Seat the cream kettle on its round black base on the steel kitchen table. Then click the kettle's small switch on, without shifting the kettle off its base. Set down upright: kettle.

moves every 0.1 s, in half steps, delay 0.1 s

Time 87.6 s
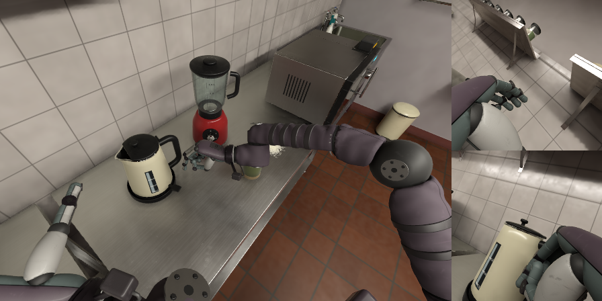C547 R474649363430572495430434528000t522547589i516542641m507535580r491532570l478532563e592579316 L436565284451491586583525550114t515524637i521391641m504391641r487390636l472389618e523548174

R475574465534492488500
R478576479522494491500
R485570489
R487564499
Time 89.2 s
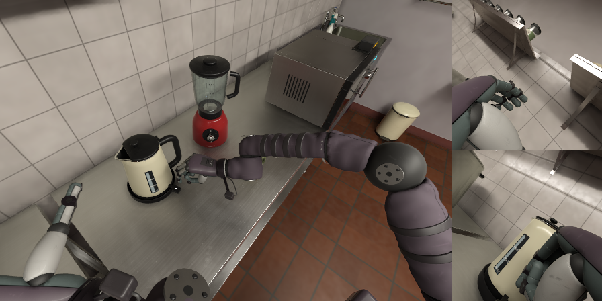C547 R472654356436577508424436510000t522547589i516542641m507535580r491532570l478532563e590577314 L436565284451491587583525550114t515524637i521391641m504391641r487390636l472389618e523548174

R597412458
R588434462
R570456469
R545474479
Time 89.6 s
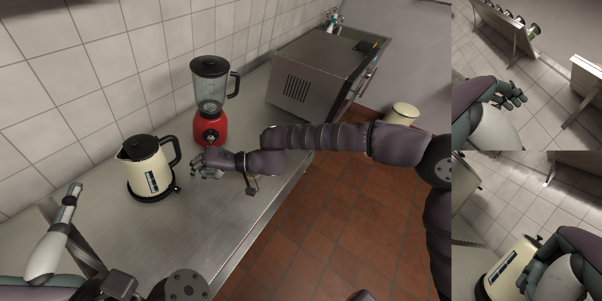C547 R486640350436577509424436510000t522547589i516542641m507535580r491532570l478532563e604564306 L436565284451491587583525550114t515524637i521391641m504391641r487390636l472389618e523548174

hold
hold
R506498498
hold
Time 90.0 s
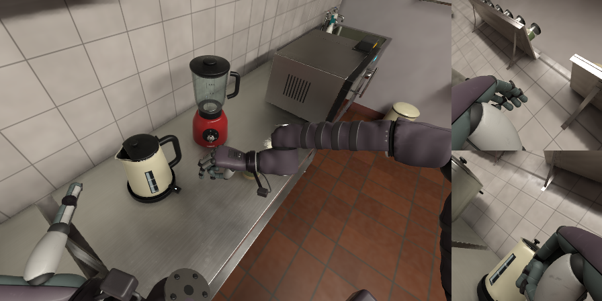C547 R491637347436577508424436510000t522547589i516542641m507535580r491532570l478532563e608561303 L436565284451491587583525550114t515524637i521391641m504391641r487390636l472389618e523548174

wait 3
Rt500500510i499510503m500500505r500500501
Rt498488535i499525505m499505523r500500516l500497506
Rt495458549i502552503m497529548r498514545l498499533
Rt494436537i505554498m497565552r497549561l494529558
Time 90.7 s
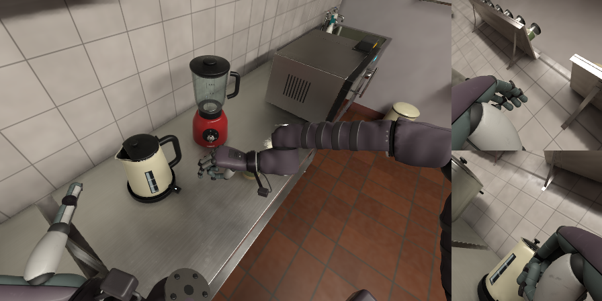C547 R491637347437577508424436510000t521546603i515553644m507535589r491531574l478531564e609561303 L436565284451491587583525550114t515524637i521391641m504391641r487390636l472389618e523548174

Rt496445514i506538495r497575546l492571550
Rt498467498i504518496m501538510r499554520l495574522
Ri502506498m501519500r500524502l499549497
Rr500512499l502518493
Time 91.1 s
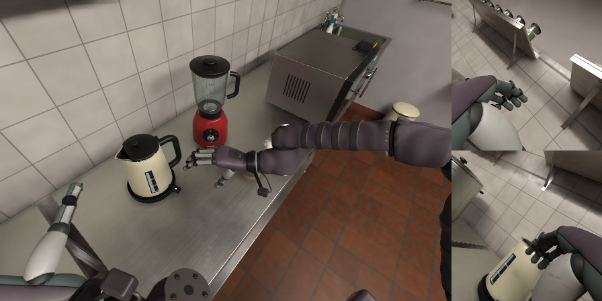C547 R491637347437577508424436510107t516481639i520607641m504598641r488598637l470592626e608561303 L436565284451491587583525550114t515524637i521391641m504391641r487390636l472389618e523548174

Rl502507496
Rt500499500
hold
hold
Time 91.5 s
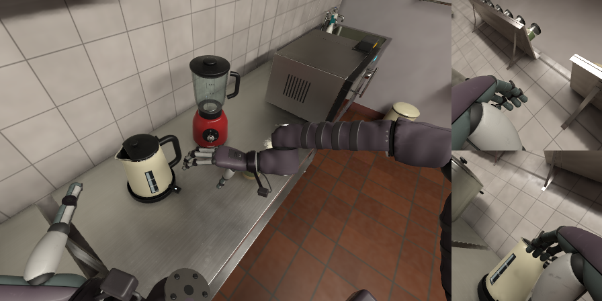C547 R491637347437577508424436510114t515476637i521609641m504609640r488610636l472608620e609561303 L436565284451491587583525550114t515524637i521391641m504391641r487390636l472389618e523548174

hold
hold
hold
hold
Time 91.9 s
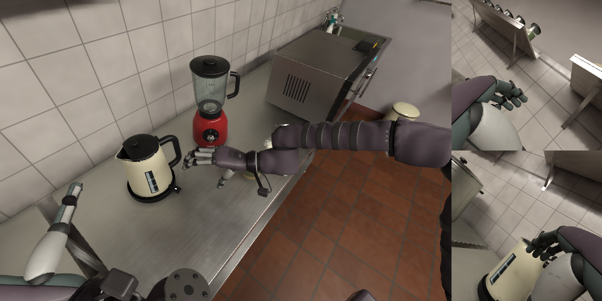C547 R491637347437577508424436510114t515475637i521609641m504609640r488610636l472607620e609561303 L436565284451491587583525550114t515524637i521391641m504391641r487390636l472389618e523548174

hold
hold
hold
hold
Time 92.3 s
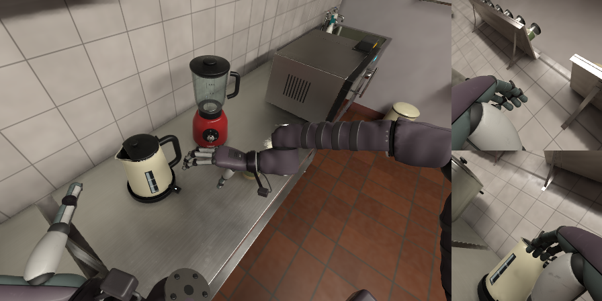C547 R491637347437577508424436510114t515475637i521609641m504609640r488610636l472607620e609561303 L436565284451491587583525550114t515524637i521391641m504391641r487390636l472389618e523548174

done
